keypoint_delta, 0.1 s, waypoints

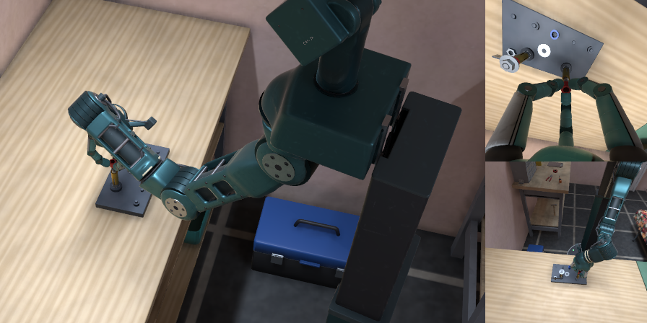R -231 1318 1138, 0 100 0, -37 0 -93, 11, tips 0 -13 152, 12 7 152, -13 7 152. Base. Camera 1432, 4 75 66, 100 -5 0

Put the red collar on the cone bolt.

R501517500495500489503500510t500507496i490494495m510493494 B500500500
